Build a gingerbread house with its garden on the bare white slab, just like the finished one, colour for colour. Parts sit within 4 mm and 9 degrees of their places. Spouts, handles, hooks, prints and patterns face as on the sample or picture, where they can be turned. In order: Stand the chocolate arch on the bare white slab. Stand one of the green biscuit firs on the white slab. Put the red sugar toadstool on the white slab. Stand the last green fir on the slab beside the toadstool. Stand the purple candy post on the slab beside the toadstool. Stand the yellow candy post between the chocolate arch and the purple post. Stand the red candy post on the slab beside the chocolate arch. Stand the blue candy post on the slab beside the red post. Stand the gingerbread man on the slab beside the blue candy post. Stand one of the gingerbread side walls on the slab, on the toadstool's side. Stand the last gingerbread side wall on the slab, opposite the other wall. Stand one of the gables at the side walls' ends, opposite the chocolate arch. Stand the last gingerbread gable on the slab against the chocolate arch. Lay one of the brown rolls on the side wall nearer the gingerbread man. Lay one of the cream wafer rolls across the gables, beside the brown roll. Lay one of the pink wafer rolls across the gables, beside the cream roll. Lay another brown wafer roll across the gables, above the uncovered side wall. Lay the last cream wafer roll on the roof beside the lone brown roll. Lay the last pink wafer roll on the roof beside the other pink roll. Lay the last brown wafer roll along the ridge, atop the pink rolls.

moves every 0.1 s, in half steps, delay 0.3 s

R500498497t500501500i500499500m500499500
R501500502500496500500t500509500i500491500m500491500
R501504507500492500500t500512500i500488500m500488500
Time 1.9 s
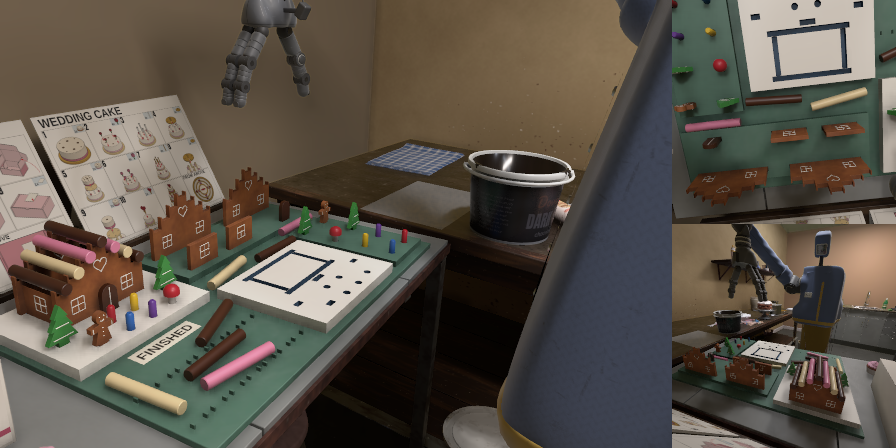C521 R470540522500600500437500422152t500408677i515590678m485590678e578433529

R503512519500484500500t500511500i500489500m500489500
R503520531500474500500t500509499i500490499m500490499
R504526541500466500500t500507500i500489500m500489500
R505528546500464500500t500506500i500489500m500489500
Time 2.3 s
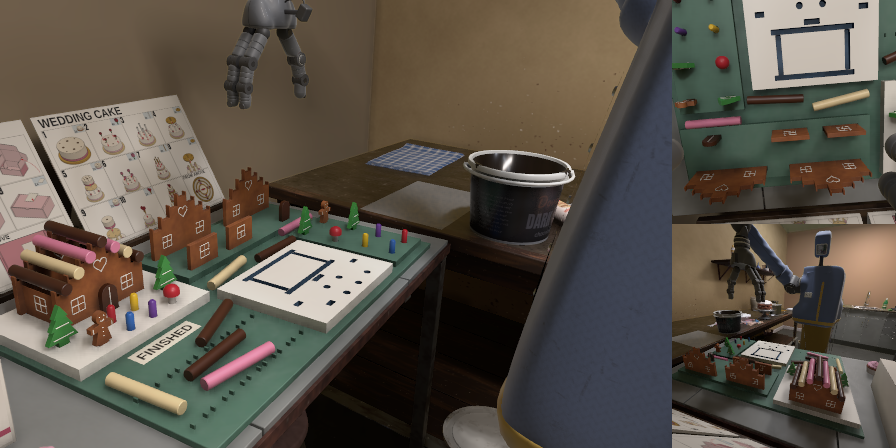C521 R470541523500600500441500420139t500418677i515580679m485580679e578433530

R503528547500464500500t500506500i500489500m500489500e496512508
R503528547500464500500t500507500i500489500m500489500e495512507
R503528544500462500500t500507500i500489500m500489500e497526518
R503528544498462501500t500508500i500489500m500489500e498540528
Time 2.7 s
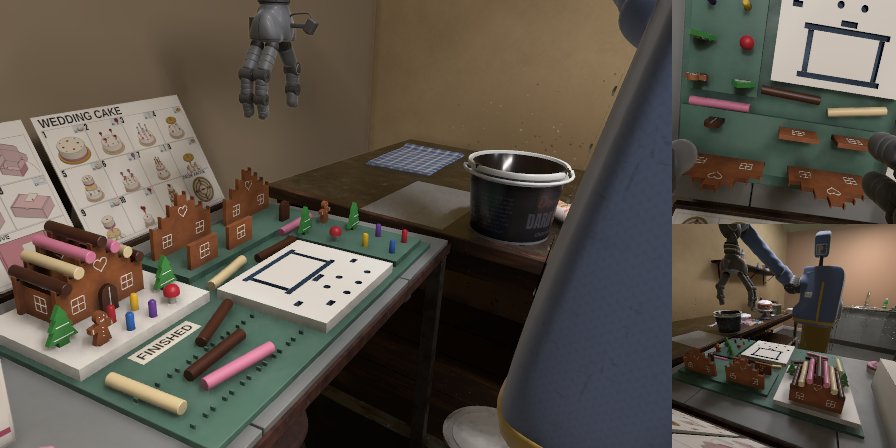C521 R471548533501600499463500407118t500427677i515567678m485567678e579436532

R503530547500464500500t500508500i500489500m500489500e497536524
R503530547501464502500t500509500i500488500m500488500e492522512
R503532544501462502500t500509500i500488500m500488500e493530516
R504532541500464500500t500509500i500488500m500488500e492544525
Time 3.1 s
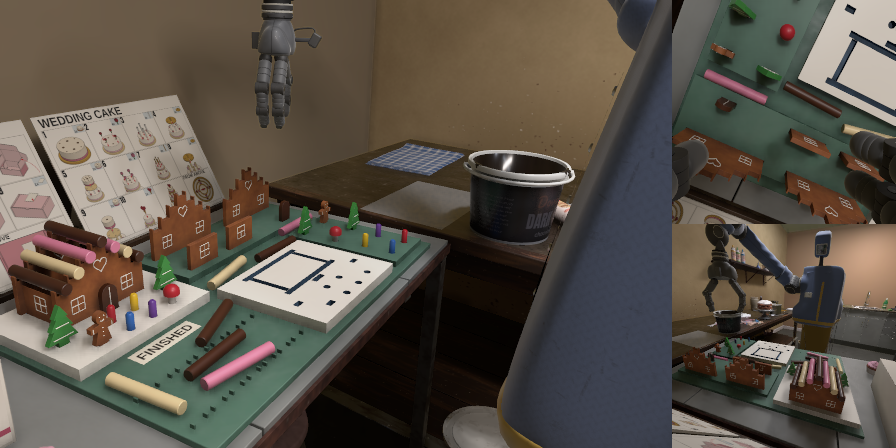C521 R472555544501600498491498400096t500436677i515554678m485554678e578440535

R505538540500464500500t500509500i500488500m500488500
R501540536500464500500t500510500i500488500m500488500e487534516
R502542530501464502500t500511500i500487500m500487500e488546523
R503546529501462502500t500512500i500487500m500487500e490544522
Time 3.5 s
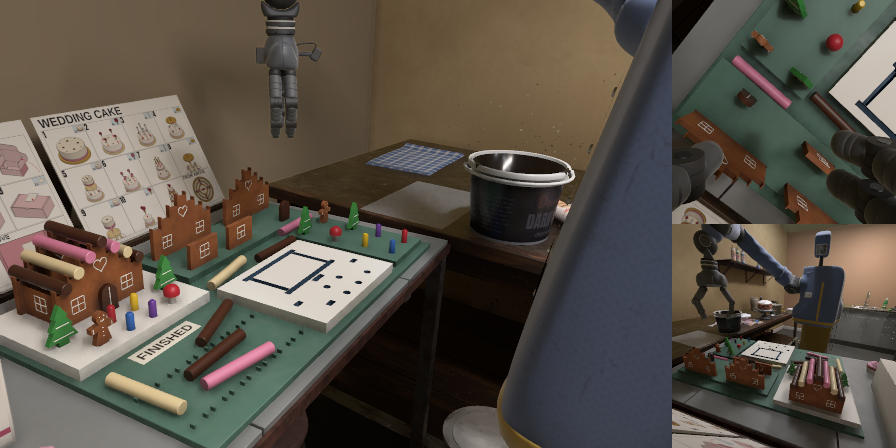C521 R472563555502600498519497402072t500446677i515541678m485541678e577447539

R504550526500462500500t500512500i500494500m500494500e488546520
R501550520500464500500t500513500i500494500m500494500e488554523
R500554516500464500500t500513500
R502554512500462500500i500499500m500499500e485540513
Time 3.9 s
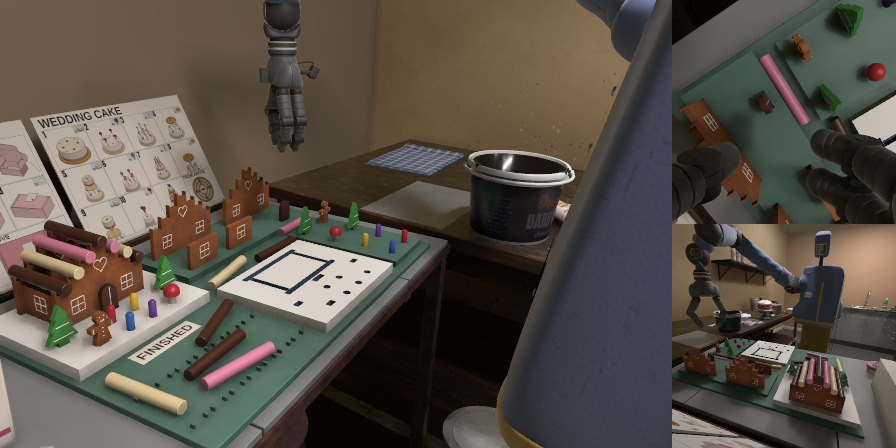C521 R473573562502600498547497412044t500459677i515526678m485526678e576454543

R501552507501462502500t500507498i500493498m500493498e490550519
R501554504501464502500t500504500i500499500m500499500e491550518
R501554504498466501500t500506498i500495499m500495499e489546515
R501548502498468501500t500511497i500493498m500493498e489548515
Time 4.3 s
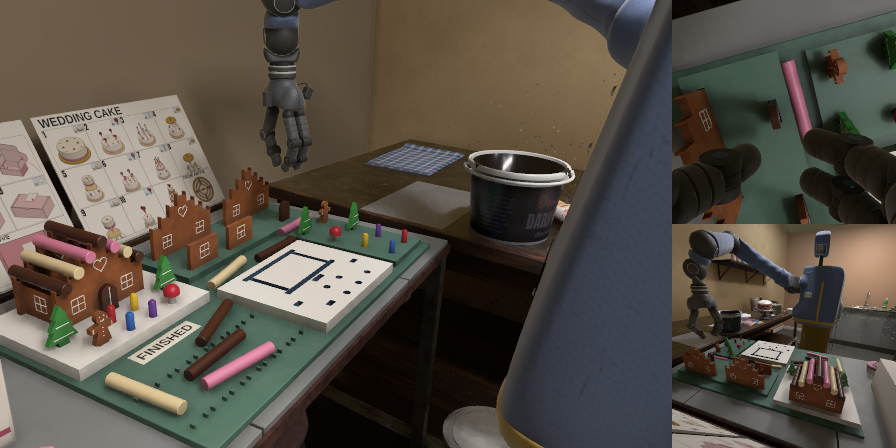C521 R473586566503600498570496428027t500473677i515523678m485523678e573463546

R502538499500476500500t500501500i500501500m500501500e493544514
R502532496500488500500
R499516496501496502500t500495502
Ri500503501m500503501
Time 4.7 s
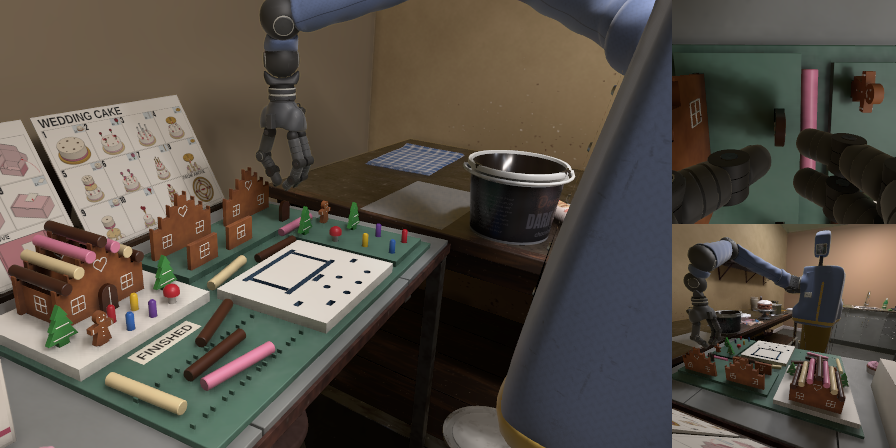C521 R473598567504600497586495448012t500482675i515516677m485516677e572472550

hold
R500496497500500500500
Ri500499500m500499500
R502502499500502500500t500501500
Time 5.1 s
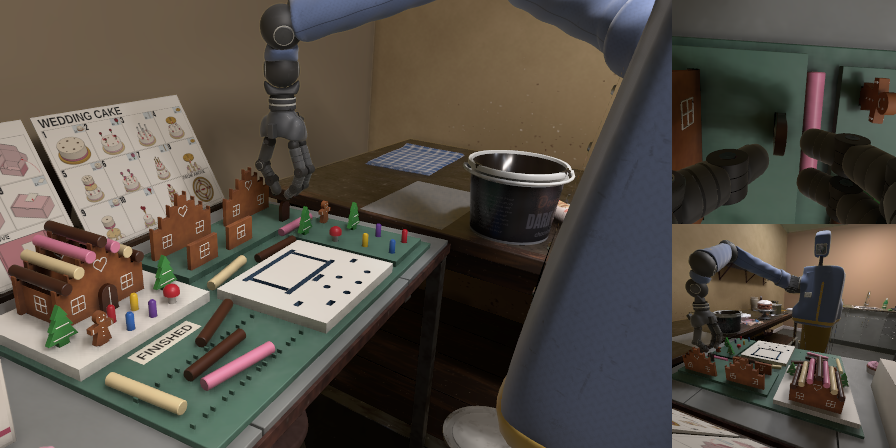C521 R473601567504600498587496451021t500478676i515521678m485521678e572476551

R500508500500504500500t500504499i500496499m500496499
R500522500500508500500t500501500i500499500m500499500
R500538500500508500500t500504499i500497499m500497499
R501542502500506500500t500501500i500499500m500499500
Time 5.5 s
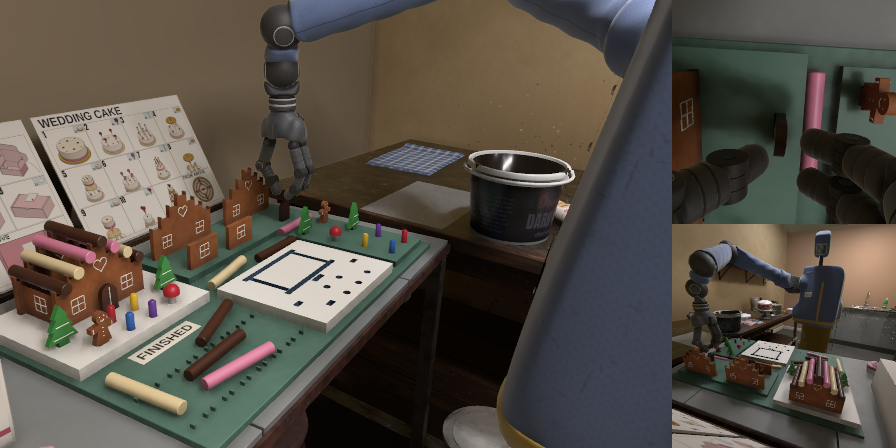C521 R473602568504600498587496451020t500478676i515520678m485520678e572476551

R500530500t500504499i500497499m500497499
R500514497t500503501i500496501m500496501
R502504496
Rt500503501i500497501m500497501
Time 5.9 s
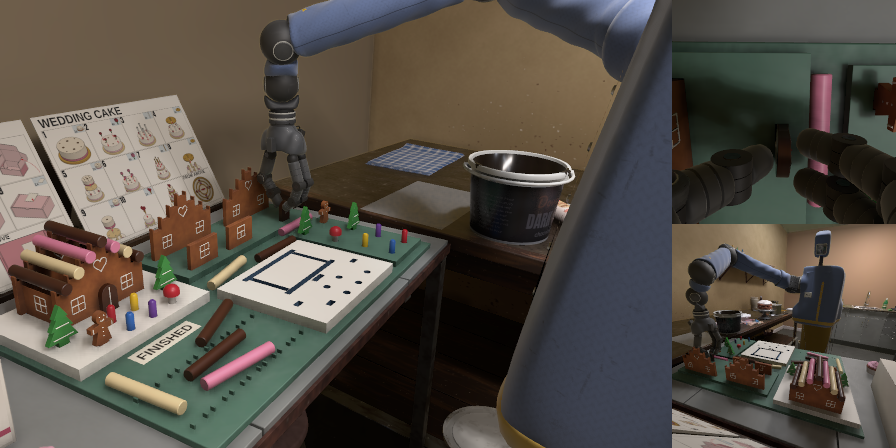C521 R473610568504600497584495446014t500481676i515518677m485518677e571482552

R500498497t500504500i500495500m500495500
Rt500501500i500494500m500494500
Rt500501499i500498499m500498499
Rt500505498i500497498m500497498
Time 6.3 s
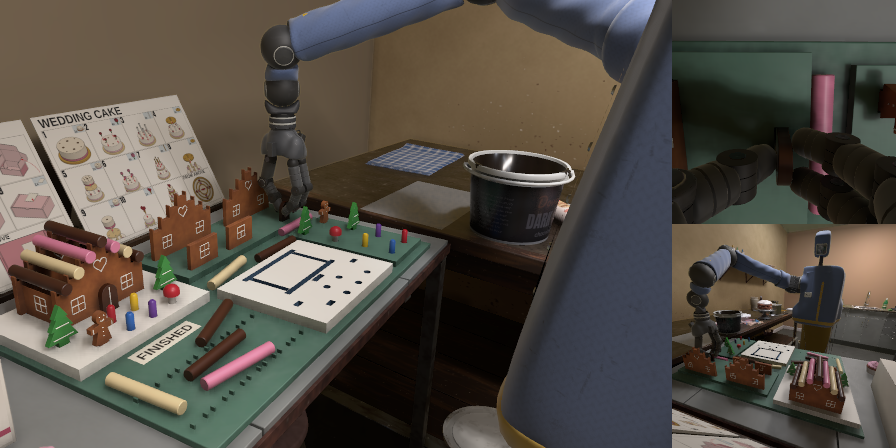C521 R473612568503600497584496446008t500484677i515515678m485515678e571483552

R500494497t500510496i500496497m500496497
R500486497t500510496i500494497m500494497
R500474497
R500464497
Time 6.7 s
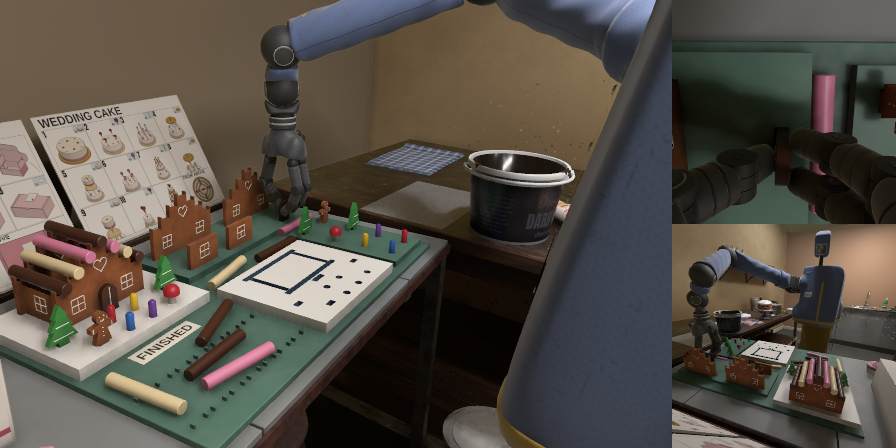C521 R473612568503600497584496446006t500485677i515513678m485513678e571483552

R504450492
R505436485e502466490
R509432464502498499500
R517438436
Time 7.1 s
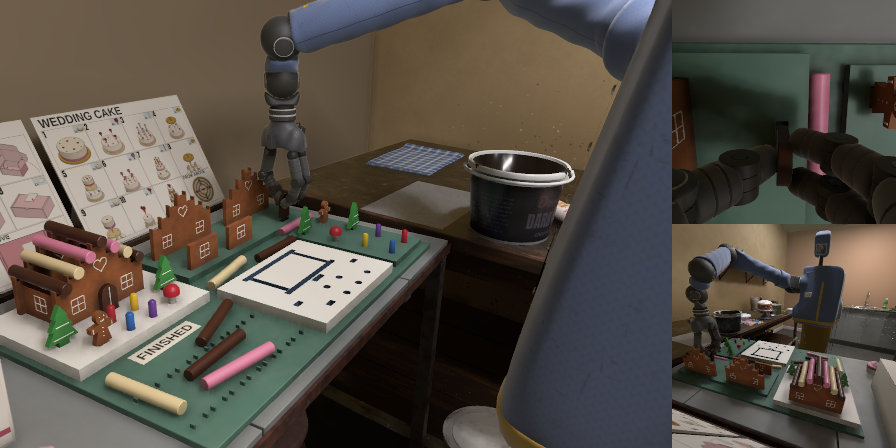C521 R474605568503600497584496446005t500486676i515513678m485513678e572479552

R524458417499498498500
R526474407
R528492403499498498500
R527498399e513496502
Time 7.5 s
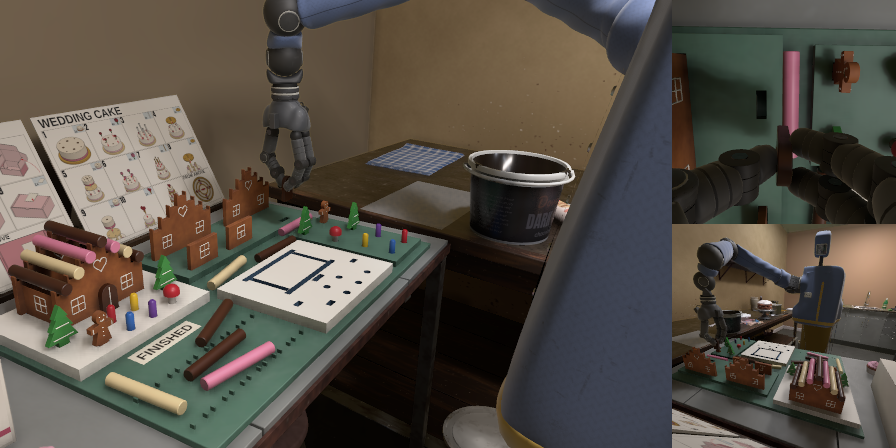C521 R476593558503600498585496447005t500486676i515513678m485513678e576472551

R526500401499498498500e508496501
R526498401e504500502
R526500401497498500500e501502502
R528502400e497502500
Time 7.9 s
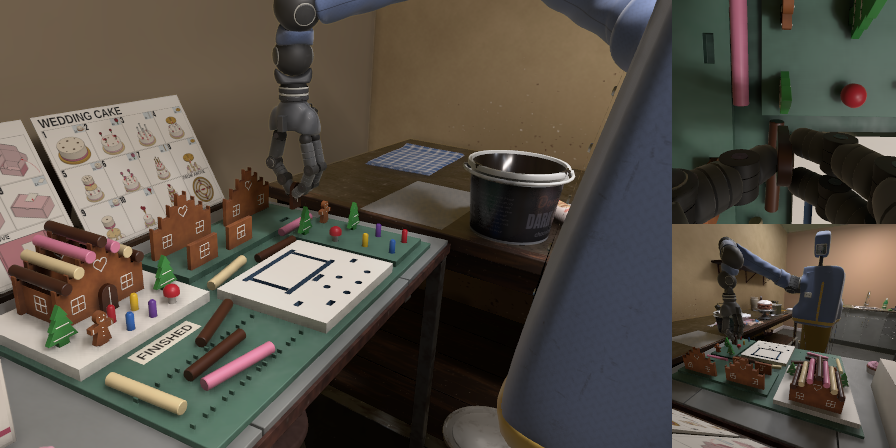C521 R482592534504600498586496449005t500486676i515513678m485513678e581469551

R528502400499498498500e492502499
R528504400499498498500e487504498
R526510401499498498500e482508497
R526518404499498498500e477510498
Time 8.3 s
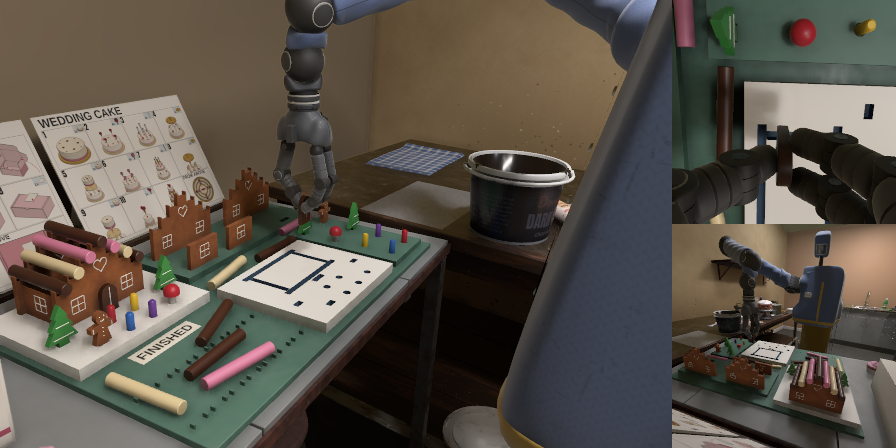C521 R488592513503600498587496450005t500486676i515513678m485513678e580468550

R522532421497498500500e473520499
R516548439497498500500
R510548465
R504534486
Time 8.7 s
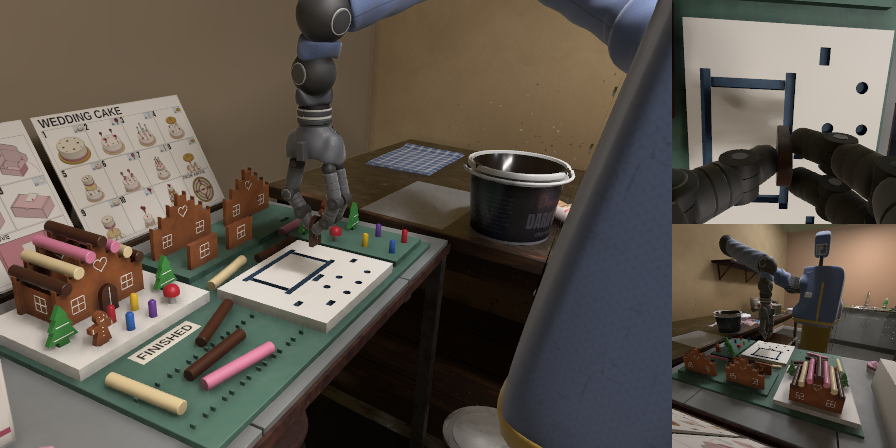C521 R493596495504600498587496451005t500486676i515513678m485513678e576468549

R502518496
hold
hold
hold
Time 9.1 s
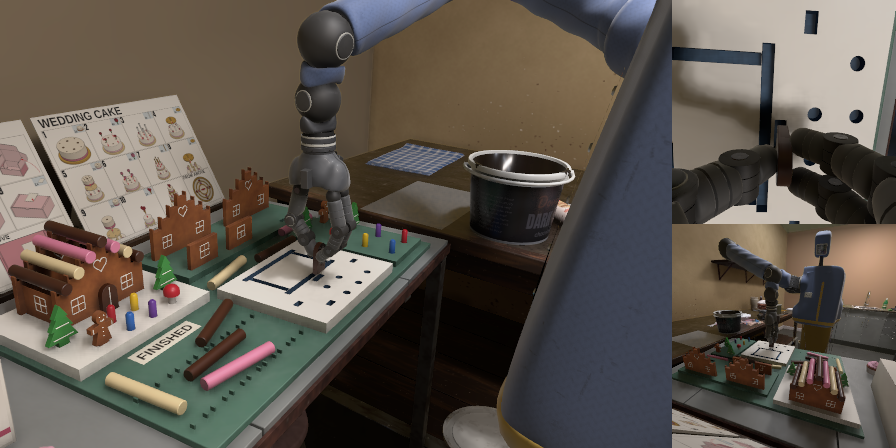C521 R495606489504600497587495452005t500486676i515513678m485513678e571475550

hold
hold
R499494496
hold
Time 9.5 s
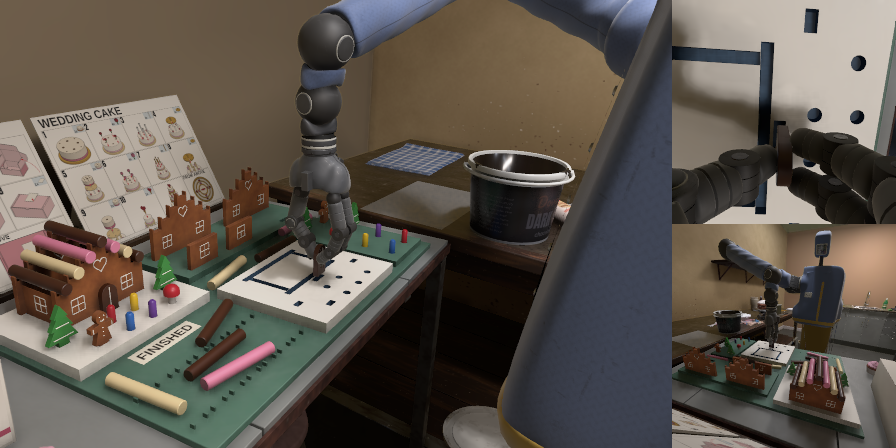C521 R495606489504600497587495452005t500486676i515513678m485513678e571475550

hold
R500498497
R499504498
R498508501503500500500
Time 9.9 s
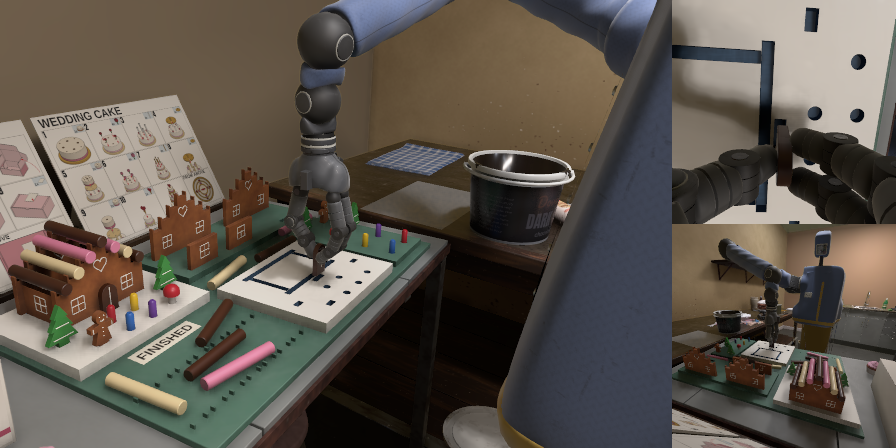C521 R495605489504600497587495452005t500486676i515513678m485513678e571474550

R498506501
R499504498
R500506497
R502508499
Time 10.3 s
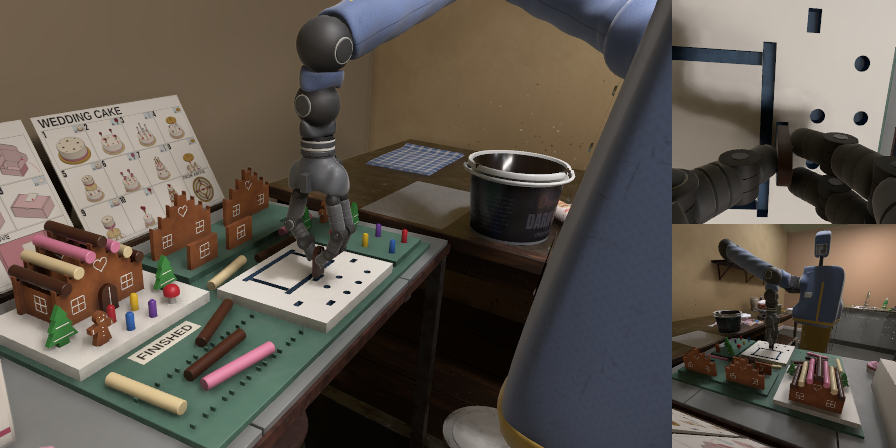C521 R495607490504600498588496452005t500486676i515513678m485513678e570475550

R502508499
R500510497
R500508497
R500504497
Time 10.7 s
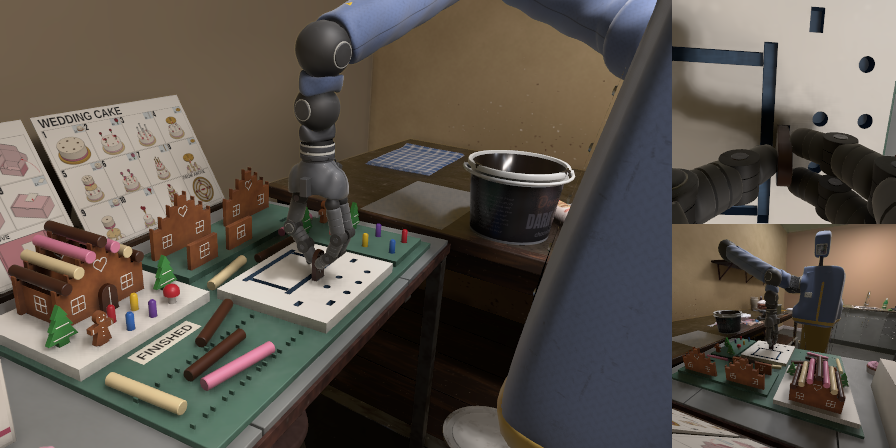C521 R495609490504600498588496452005t500486676i515513678m485513678e569476550

R500500497
hold
hold
Rt500504498i500497499m500497499
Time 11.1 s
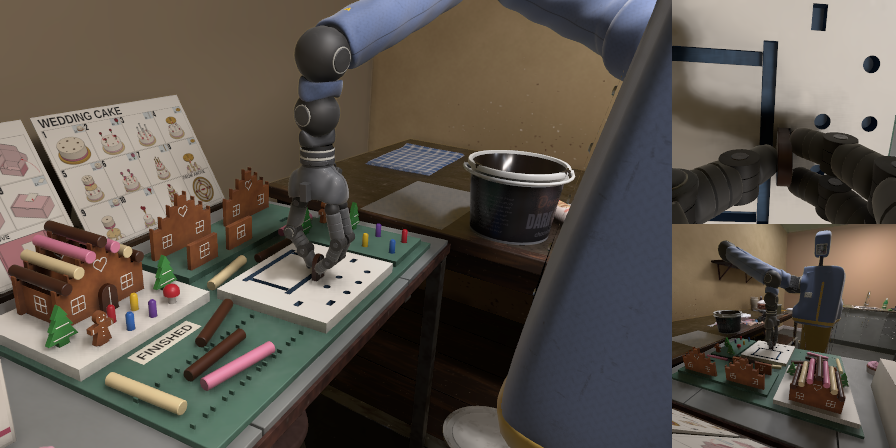C521 R495610490504600498588496452005t500486676i515513678m485513678e569478550

R500496497t500499500i500499500m500499500
R500494497t500498500i500502500m500502500
R500492497t500498500i500503500m500503500
R500486497t500497500i500504500m500504500
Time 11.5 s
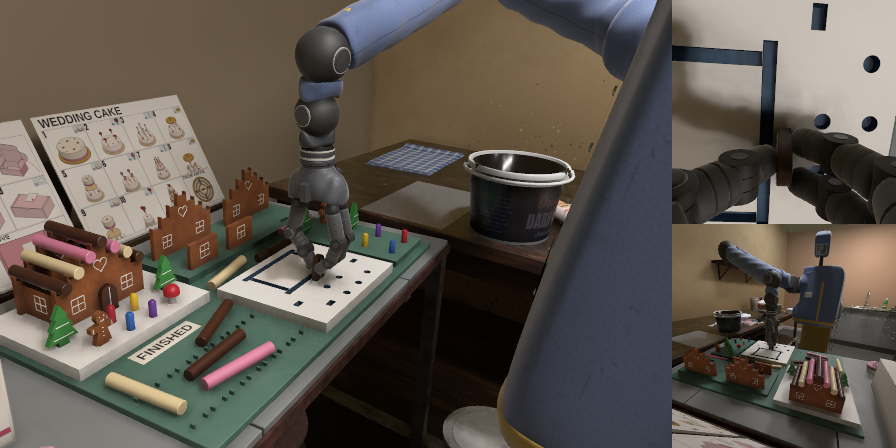C521 R495611490504600498588496452006t500485676i515513678m485513678e569478550

R500478497e510484499
R500460500497500500500i500503500m500503500
R499446508496500501500t500499500
R495450546490500506500t500499500
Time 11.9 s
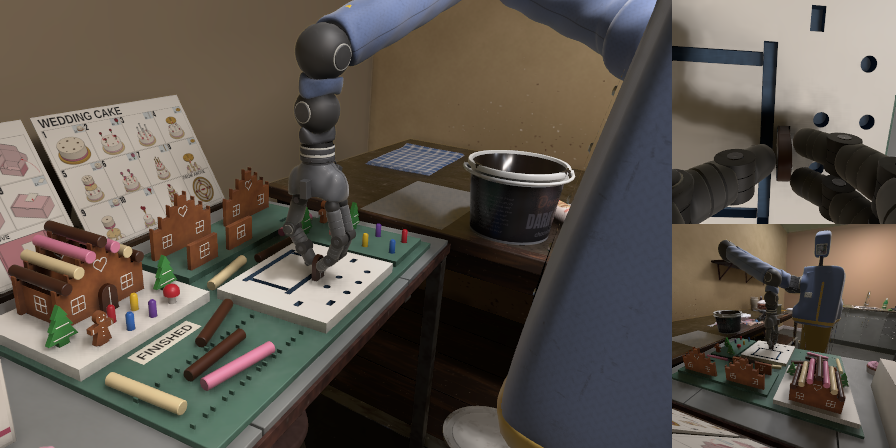C521 R495609490504600498587496452012t500482676i515516678m485516678e569477550

R489462583482500510500
R488474607478500511500e608524537
R487484611479500512500
R484488608479500512500
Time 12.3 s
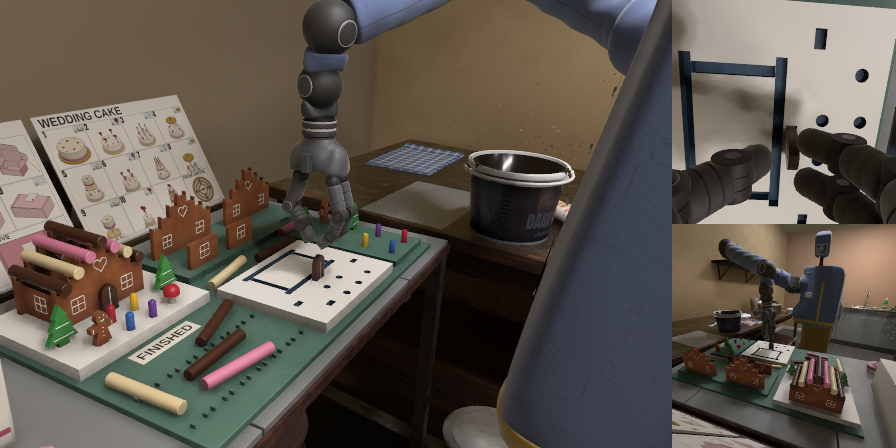C521 R494599496501600492588496452016t500480677i515518678m485518678e578473552

R486492607481500511500t500497500i500503500m500503500
R486494607482500513500e550532515
R487496605482500513500e537532513
R488502600482500513500e525532511
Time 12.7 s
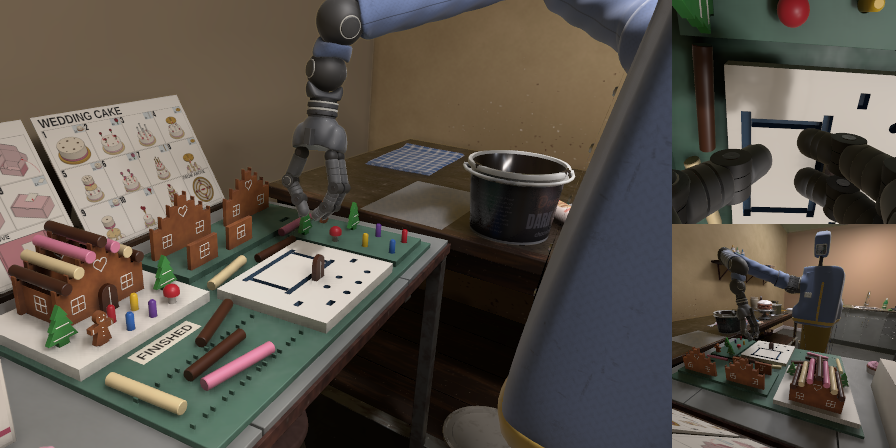C521 R490596521492597475588495453016t500480677i515519678m485519678e599479559

R487508584483502511500e509530508
R493518553490502506500
R497522518497500503500
R500512500
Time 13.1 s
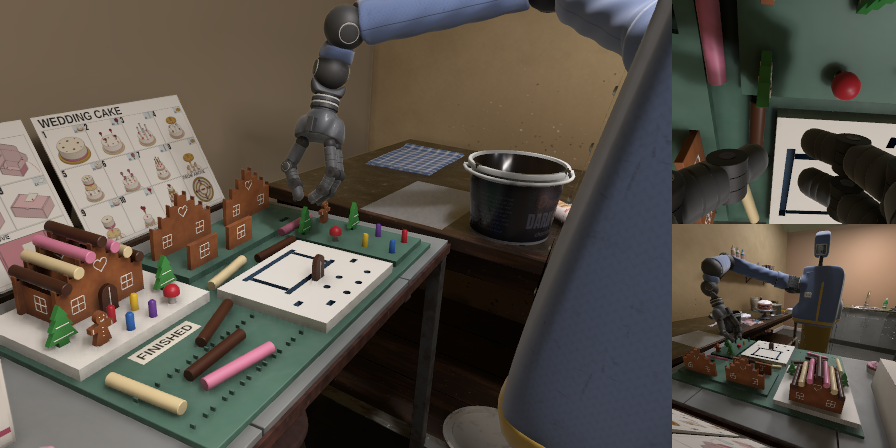C521 R487597545483590460588496454022t500477677i515521678m485521678e608487562

hold
hold
R499498496
hold
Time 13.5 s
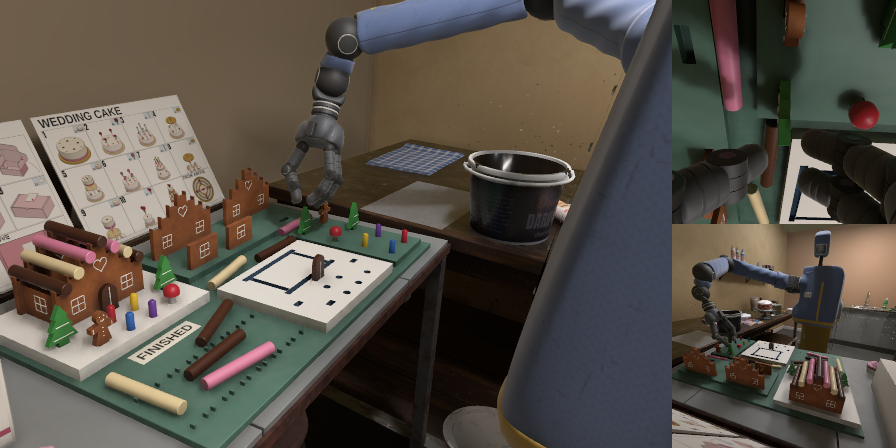C521 R487600548482589458589496454022t500477677i515521678m485521678e607489562

hold
hold
hold
hold
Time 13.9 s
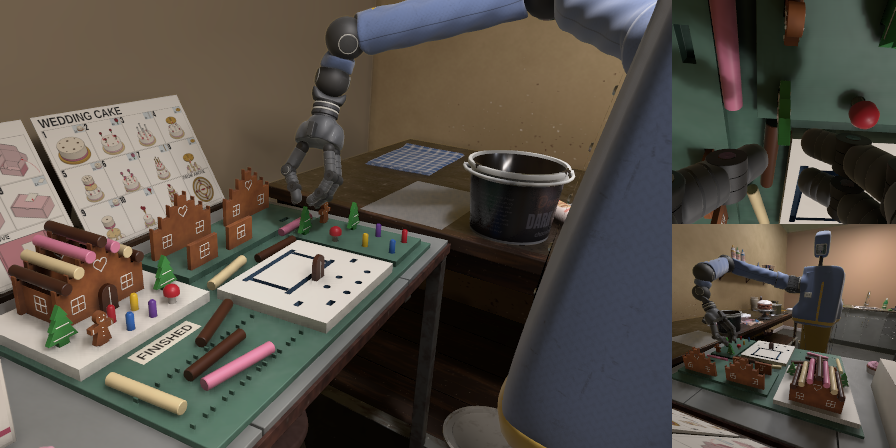C521 R487600548482589458588496454022t500477677i515521678m485521678e607489562

R500508497t500501500i500499500m500499500
R500524497t500503499i500498499m500498499
R500544497499498498500t500501500i500499500m500499500
R500554497t500503499i500498499m500498499
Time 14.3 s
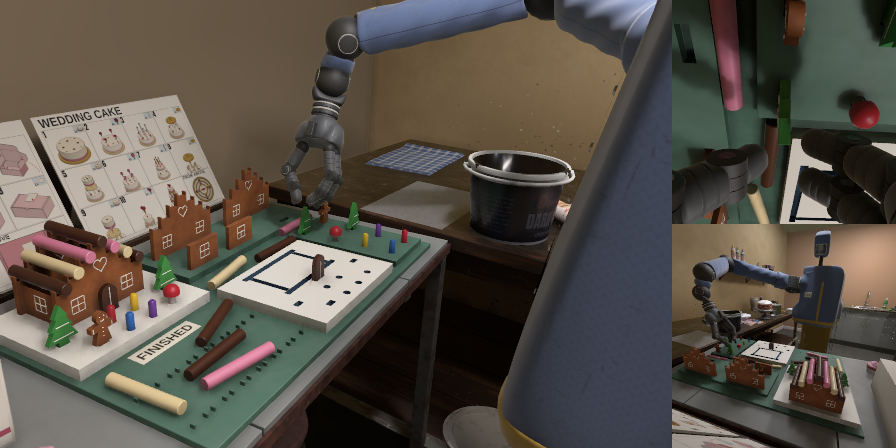C521 R487600548482589459589496454022t500477677i515521678m485521678e607489562

R500546497
R503528497t500502500i500498500m500498500
R502514496t500503501i500497501m500497501
R500504497t500503501i500497501m500497501
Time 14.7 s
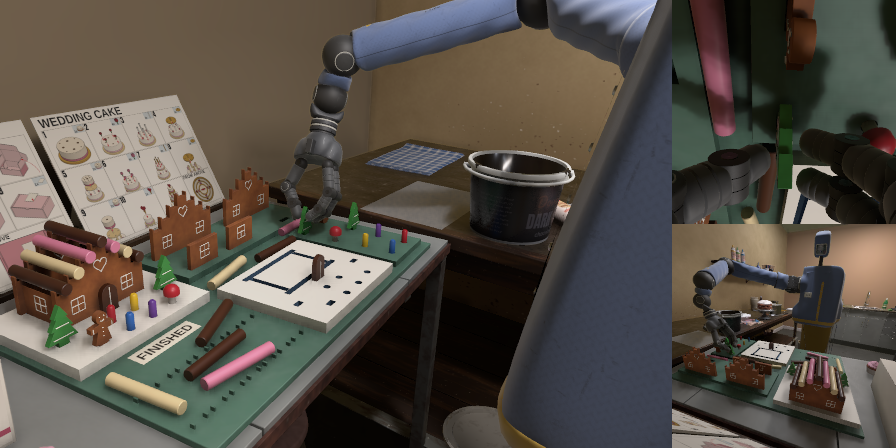C521 R487612548483589458589495455017t500480676i515519677m485520677e604495563

Rt500504500i500496500m500496500
Rt500505500i500495500m500495500
Rt500505500i500495500m500495500
Rt500499500i500495500m500495500
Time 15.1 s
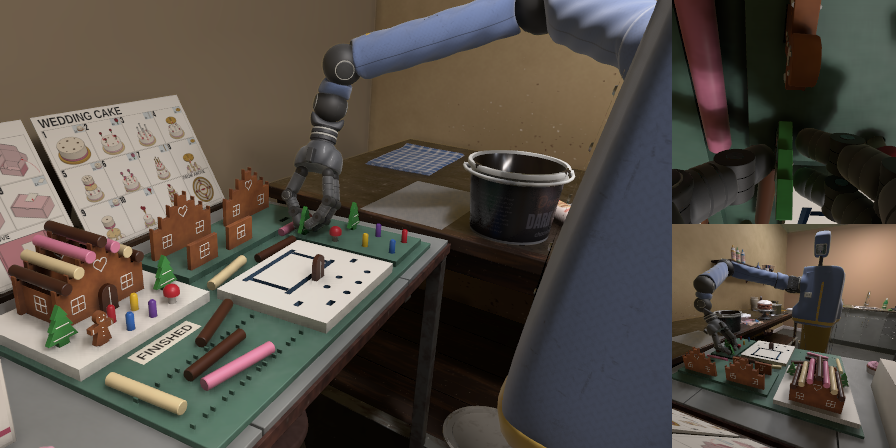C521 R487614548483589458589495454012t500483677i515517678m485517678e604496563

Rt500502499i500499499m500499499
Rt500503498i500499499m500499499
Rt500506498i500498499m500499499
R503496497m500498499
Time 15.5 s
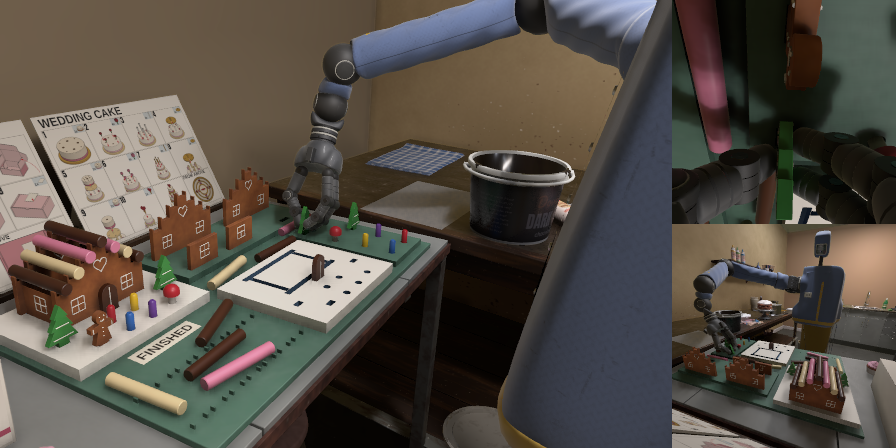C521 R487614548483589458589495454007t500484677i515513679m485513679e604496563

Rm500497499
hold
hold
R499490498
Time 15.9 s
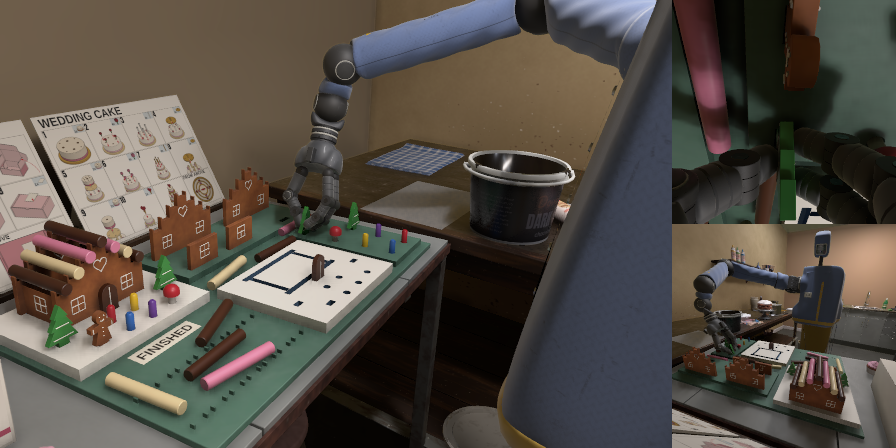C521 R487614548483589458589495454006t500486676i515514678m485514678e604496563

R500482497
R500470497
R501462492e503482497
R501456473e509480498
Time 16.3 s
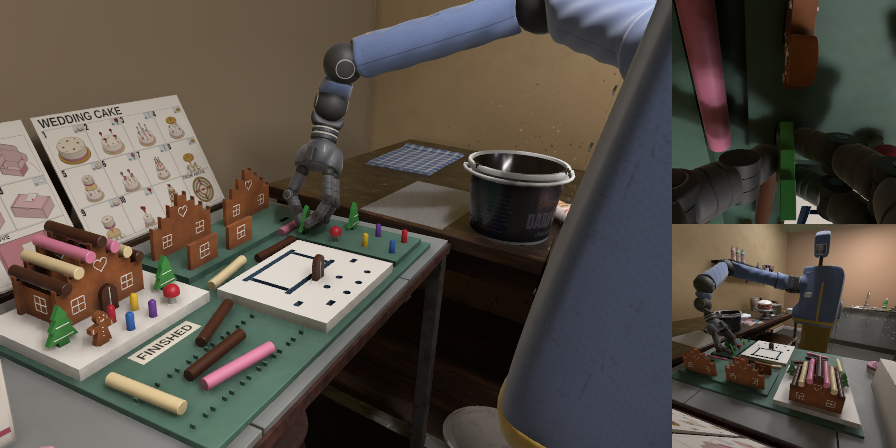C521 R487613548483589458589495454006t500486676i515514678m485514678e604496563

R500454448e509484498
R501464421e510492499
R502478404e506500500
R502486394e505508503
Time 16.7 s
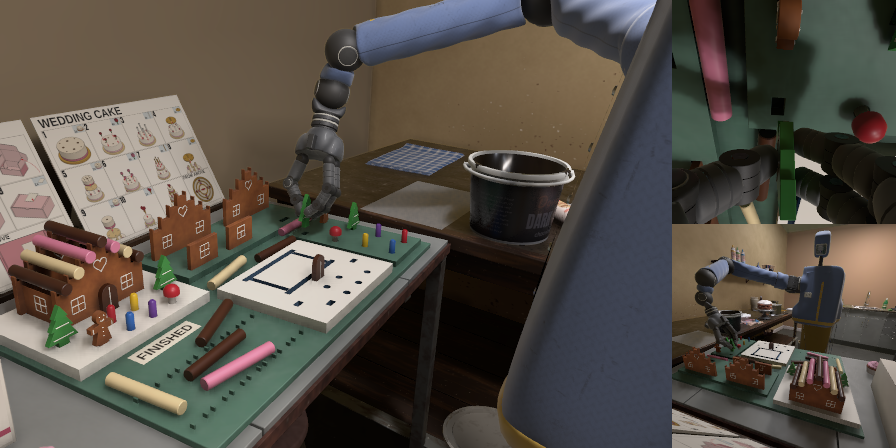C521 R487605544483589458589496454006t500486676i515514678m485514678e606492563

R500490392498500501500e498508501
R502494394e496506501
R502494394
R502492394
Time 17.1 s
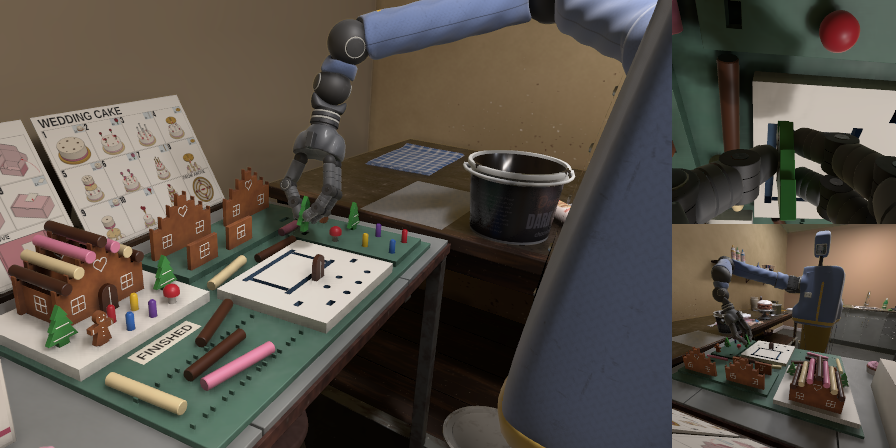C521 R487601521483589458589496454006t500486676i515514678m485514678e608491563

R502494394
R502494394e472504498
R502494394e469502497
R502498394498502501500e465506496
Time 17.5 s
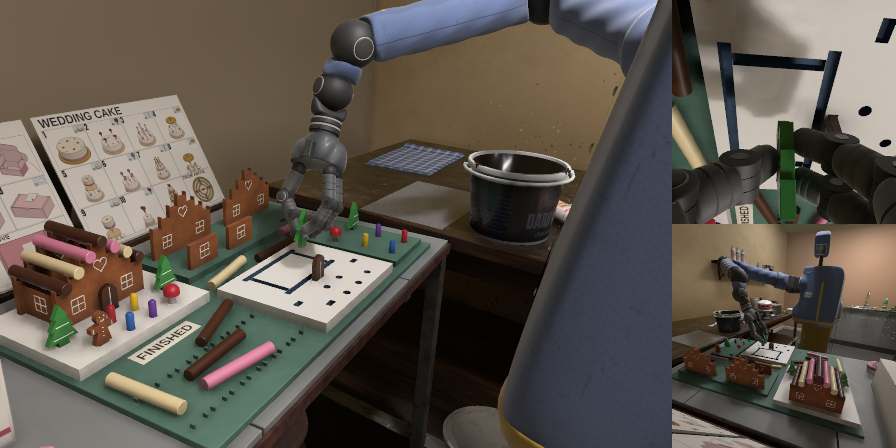C521 R487600501482589458589496454006t500486676i515514678m485514678e605491563

R503504395e458510494
R503516408
R502530425
R501532457
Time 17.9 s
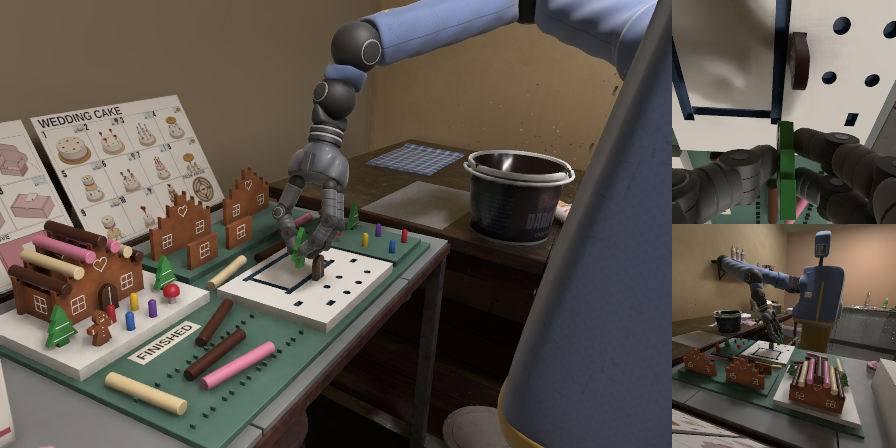C521 R487600478482589458588496453006t500486676i515514678m485514678e597491562

R500526484
R500514497
R502502499
hold
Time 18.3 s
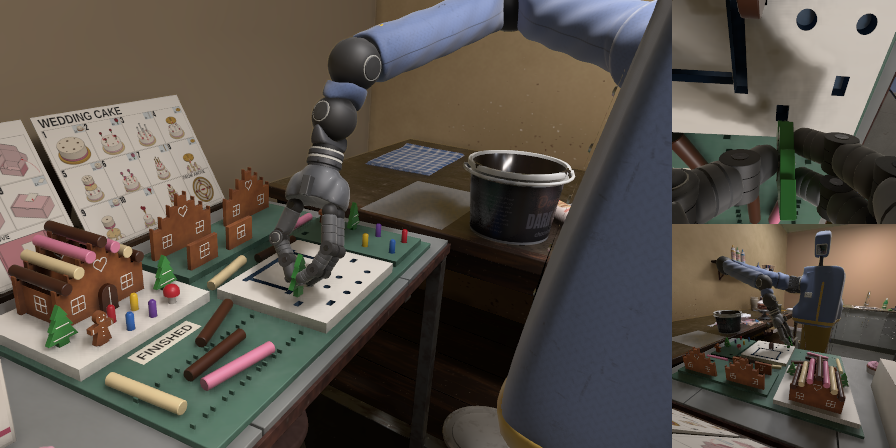C521 R487606465482589458588496453006t500486676i515514678m485514678e588495560

hold
R499504498502498493500
R496508498504496489500
R496506498
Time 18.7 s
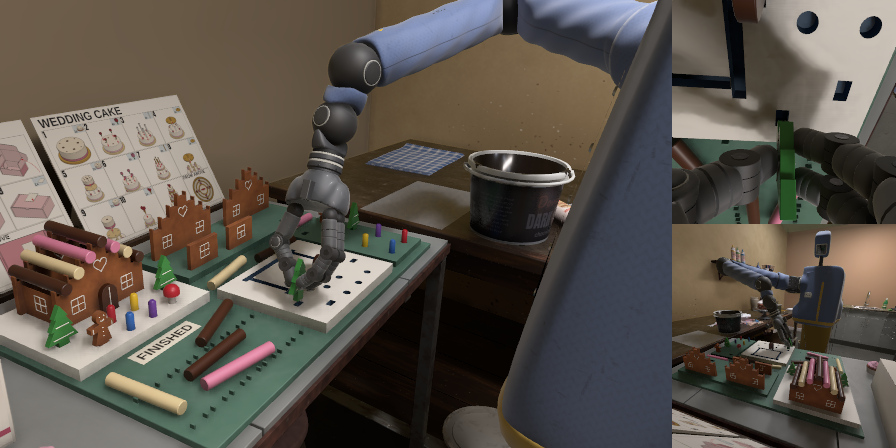C521 R488607465481589458588496453006t500486676i515514678m485514678e588497561

R499504498
R502504499
R502508499
R500510497
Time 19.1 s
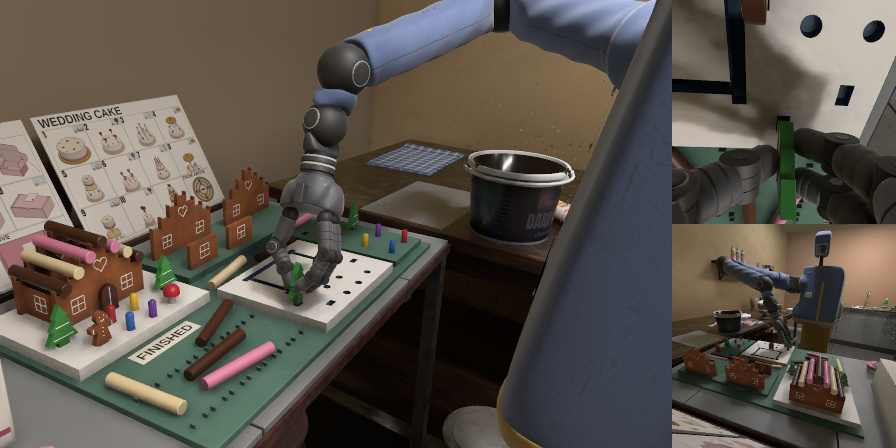C521 R487609465487590459589493455006t500486676i515514678m485514678e583496559

R499510496e497502500
R500508497
R500504497
hold
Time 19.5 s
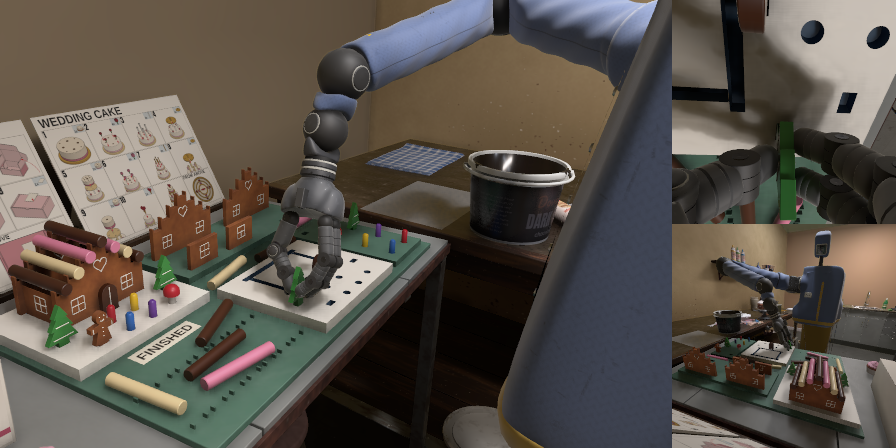C521 R487611465487590459589493455006t500486676i515514678m485514678e583497559

hold
Rt500502500
R500496497t500501500i500499500m500499500
Rt500499500i500501500m500501500
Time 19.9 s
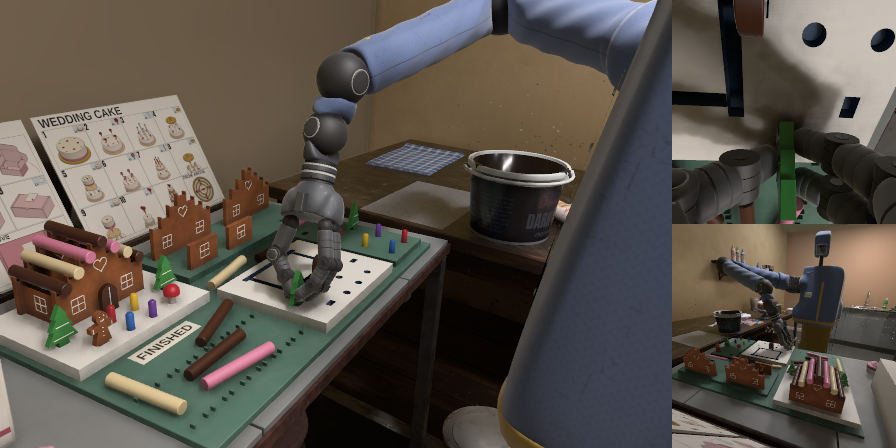C521 R487613465487590459589493455006t500486676i515514678m485514678e582497559

R500494497t500498499i500503500m500502500
R500486497t500497500i500504500m500504500
R500476497t500496500i500505500m500505500
R500462497t500496500m500504500
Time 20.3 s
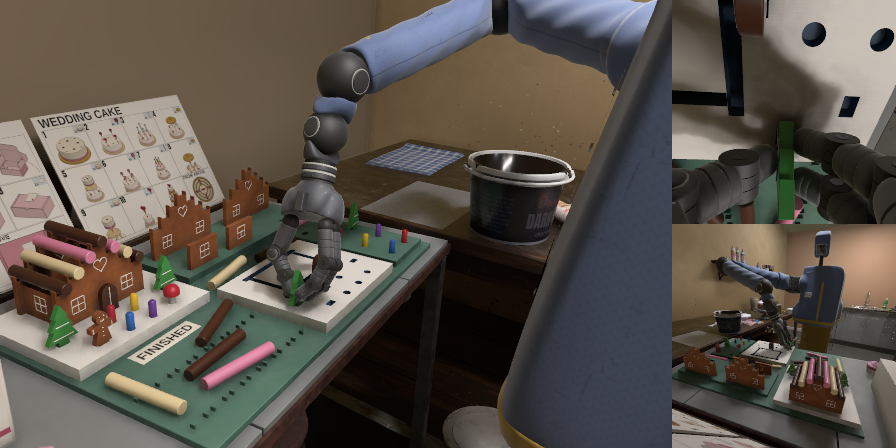C521 R487612465486590459589493455008t500484677i515515679m485515678e582497559

R501448502502500499500
R506440526507500496500t500498500
R513442555512500495500e530446495
R516462578513500494500e533452496
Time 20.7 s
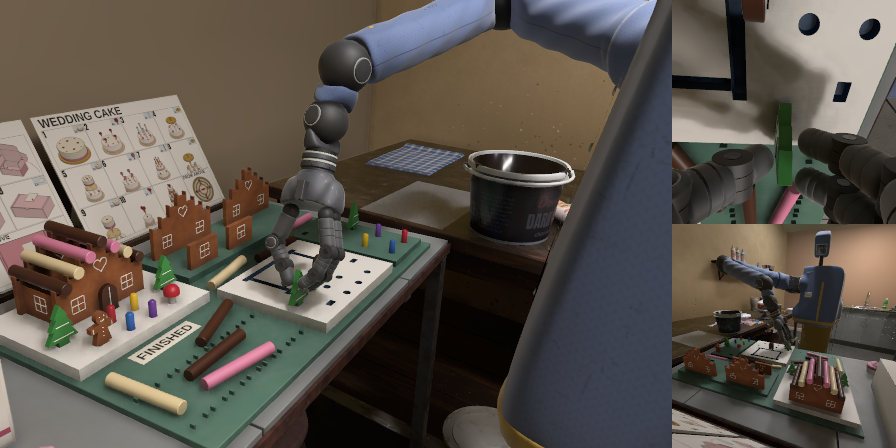C521 R487606465486590459589493455017t500480677i515520679m485519678e583495559

R519486594516500491500
R520500601516500491500
R520506598516500491500
R519508599518500493500e520482499
